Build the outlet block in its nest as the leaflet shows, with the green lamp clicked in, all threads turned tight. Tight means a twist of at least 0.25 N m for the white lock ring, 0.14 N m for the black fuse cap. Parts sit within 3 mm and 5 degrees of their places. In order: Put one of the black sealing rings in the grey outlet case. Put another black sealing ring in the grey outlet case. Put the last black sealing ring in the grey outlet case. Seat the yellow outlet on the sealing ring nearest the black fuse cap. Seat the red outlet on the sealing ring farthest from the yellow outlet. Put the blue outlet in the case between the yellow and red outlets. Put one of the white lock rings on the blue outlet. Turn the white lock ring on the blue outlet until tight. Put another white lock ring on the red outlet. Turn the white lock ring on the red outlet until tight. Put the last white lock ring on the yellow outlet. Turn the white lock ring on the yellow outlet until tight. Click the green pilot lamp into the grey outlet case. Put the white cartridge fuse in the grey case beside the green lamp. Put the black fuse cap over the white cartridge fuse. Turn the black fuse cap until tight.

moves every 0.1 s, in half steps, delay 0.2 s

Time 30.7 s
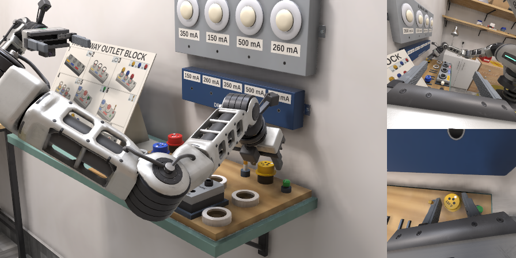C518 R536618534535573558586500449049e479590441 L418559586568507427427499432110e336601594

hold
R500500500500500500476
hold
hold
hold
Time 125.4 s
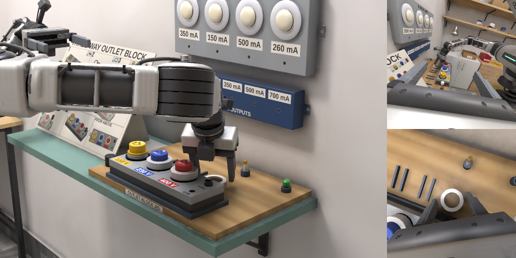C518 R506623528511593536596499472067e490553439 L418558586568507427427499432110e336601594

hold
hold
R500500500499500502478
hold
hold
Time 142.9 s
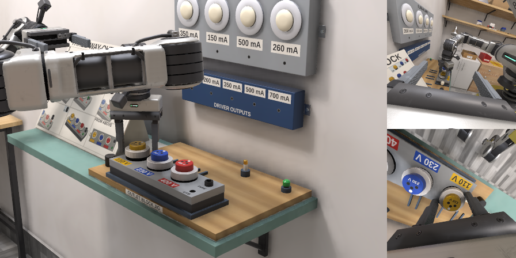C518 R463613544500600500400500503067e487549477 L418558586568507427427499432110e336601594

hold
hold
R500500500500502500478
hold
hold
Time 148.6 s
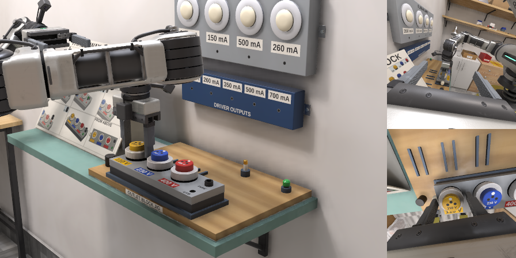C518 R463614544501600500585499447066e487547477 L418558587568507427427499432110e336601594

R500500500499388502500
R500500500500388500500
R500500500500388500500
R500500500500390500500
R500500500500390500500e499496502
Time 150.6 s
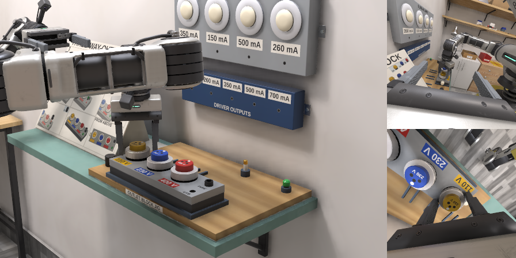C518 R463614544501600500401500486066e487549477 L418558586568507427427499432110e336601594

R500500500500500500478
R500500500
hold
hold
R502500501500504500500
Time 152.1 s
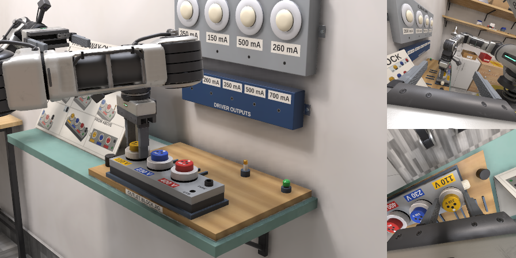C518 R462614544500600500459500591055e487548477 L418558587568507427427499432110e336601594

R504500500501614498500
R504500500499614497500
R504500497499612497500
R504500497499612497500e499492502
R504500497501614498500
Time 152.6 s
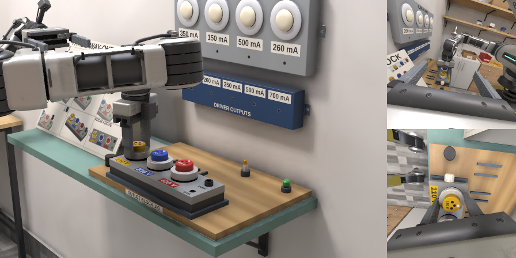C518 R462614544500600500566500575055e487549477 L418558587568507427427499432110e336601594

R504500497501614498500
R504500497499612497500
R504500497499612497500
R504500497499614497500e499494502
R504500497499614497500
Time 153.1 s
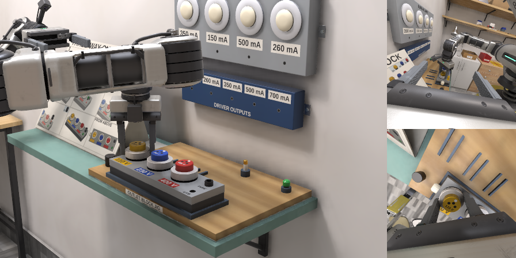C518 R462614544500600500598500481055e487548477 L418558587568507427427499432110e336601594

R501500498499612497500
R501500498499612497500
R501500498498612499500
R501500498498612499500e499490502
R501500498498612499500
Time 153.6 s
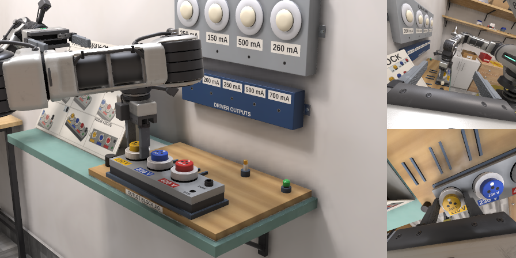C518 R463614544500600500533500406055e487548477 L418558586568507427427499432110e336601594

R501500498498610499500
R501500498498600499500
R503500499498584499500
R503500499498554499500
R500500500500524500500
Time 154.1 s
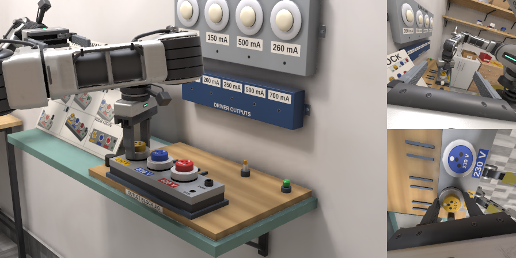C518 R463614544500600500449500414056e487547477 L418558587568507427427499432110e336601594

hold
hold
R500500500500508500511
hold
hold
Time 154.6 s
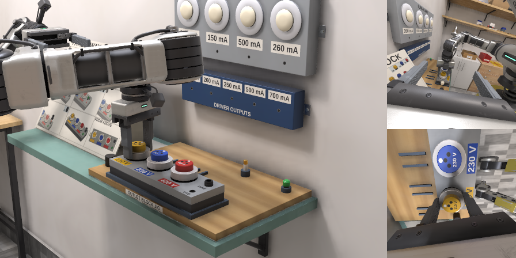C518 R463614544500600500438500422056e487547477 L418558586568507427427499432110e336601594

hold
hold
hold
R500482500
R504464500500498500500
R519450494497490496500
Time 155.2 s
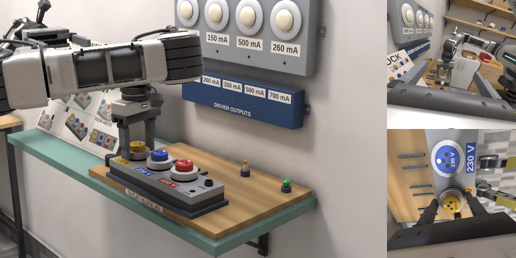C518 R463614544500600500435500424066e487547477 L418558586568507427427499432110e336601594

R540446485495478493500
R573462474492460486500
R602486465489446483500
R620504461489438478500
R626512462493434476500
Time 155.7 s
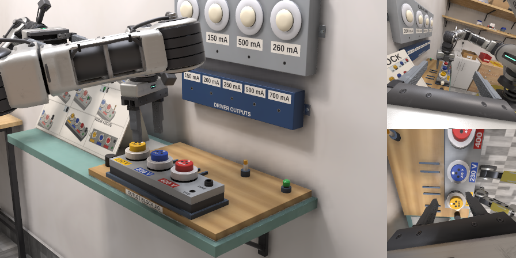C518 R472603541507600497449501414066e488541473 L418558587568507427427499432110e336601594

R628514463497432473500e510498437
R628516463499432472500e508502431
R627518465502432471500e507514421
R626520466505432473500e503520420
R622520469509432475500e498522417
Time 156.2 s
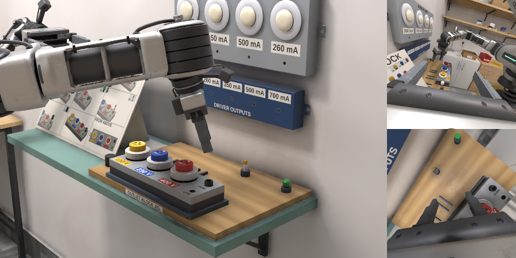C518 R509606529532594505514500401066e491542454 L418558587568507427427499432110e336601594

R618518471513432477500e495526426
R603518474513440480500e493528442
R584514480513452484500e495526463
R554508489510468490500e498516483
R529504493506482494500
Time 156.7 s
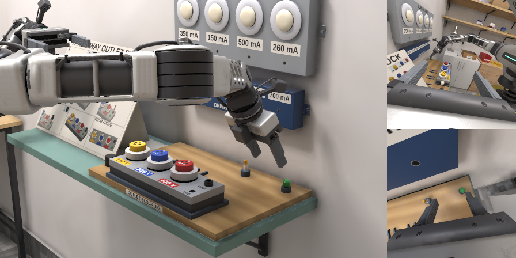C518 R537611522540586533564500423066e490547439 L418558586568507427427499432110e336601594

R511502497502492496500
hold
hold
hold
R497512501500500500462
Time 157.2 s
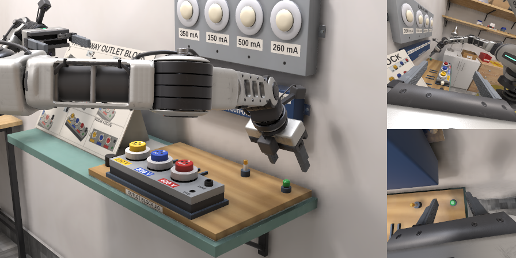C518 R546612520538582543576500434066e490549436 L418558586568507427427499432110e336600594

R497524501
R497538501
R497544501
R497536501
R500520500
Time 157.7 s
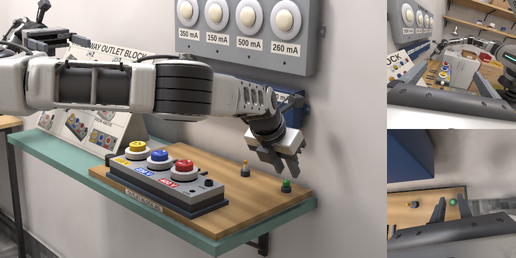C518 R545618520538582543576500434028e490551436 L418558586568507427427499432110e336600594

hold
R500502500
hold
hold
R500500500499500502479
hold
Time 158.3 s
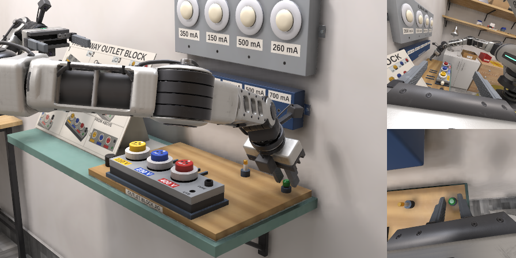C518 R545622520538582543575500434028e490553437 L418558586568507427427499432110e336600594

R500500500500500500500
hold
R500492500
R500478500
R496458498
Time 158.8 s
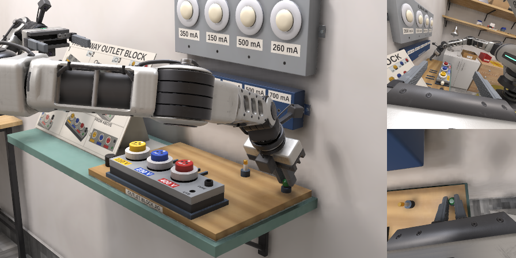C518 R545622520538582543575500434014e490553438 L418558586568507427427499432110e336600594

R490440497
R476434489500496500500
R456438480500494500500
R433456468500490500500
R413476459501486503500
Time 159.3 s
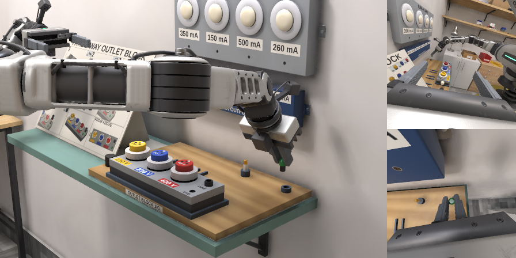C518 R541608518537582544577499436014e489549433 L418558587568507427427499432110e336600594

R400492454501486503500
R393500453499484502500
R392502452500484500500
R392504452499484502500
R403508456499486502500
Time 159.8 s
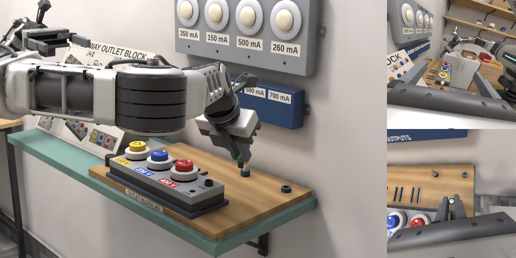C518 R516603507531582548584500446014e481548414 L418558586568507427427499432110e336600594

R420518463499488502500
R445524475499492502500
R472524489
R490516497502498501500
R496508498
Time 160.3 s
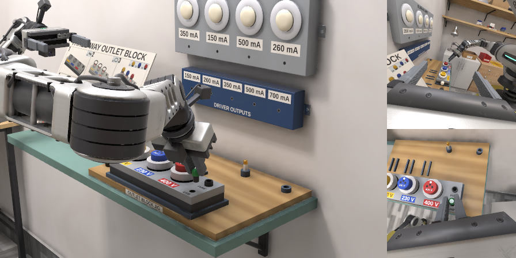C518 R495607497526582551589500455014e469551399 L418558586568507427427499432110e336600594

hold
hold
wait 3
R500504500498500499500
R498510499
R498512499
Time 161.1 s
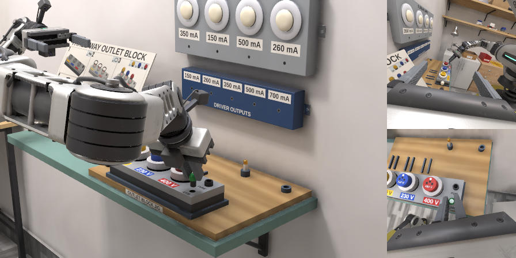C518 R494608497525582551589500455014e468552398 L418558586568507427427499432110e336600594

R498510499
R500510500
R500510500
R500510500
R500514500
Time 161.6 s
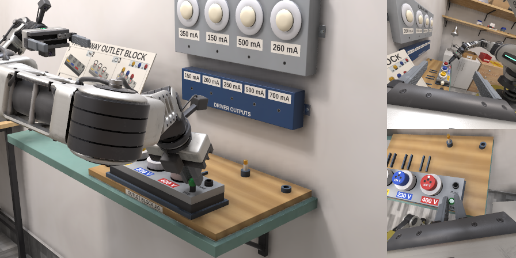C518 R494611497526582551589500455014e469552399 L418558586568507427427499432110e336600594

R500500500
hold
hold
R500500500501500498500
hold
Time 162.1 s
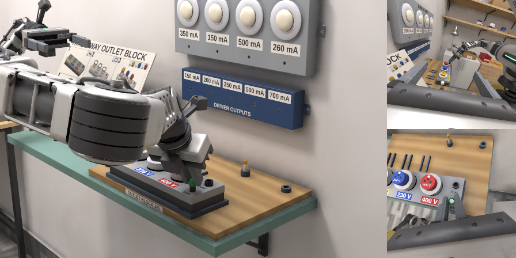C518 R494611497526582551589500455014e469552399 L418558587568507427427499432110e336600594

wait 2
R501498498
R499498497
R499502497
R500508500499500502500
R500512500
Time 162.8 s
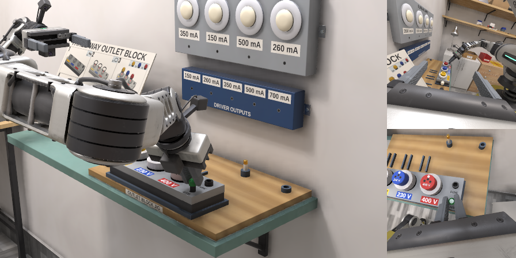C518 R494611497526582551589499455014e468552398 L418558586568507427427499432110e336600594

R500514500
R500510500
R500508500
hold
hold
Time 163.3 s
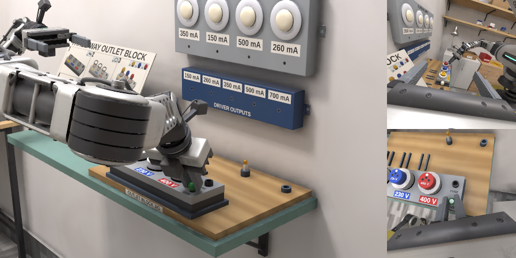C518 R494614497525582551589500455014e469552399 L418558586568507427427499432110e336600594

hold
R501506498
R501512498
R501516498
R499520497
R499522497
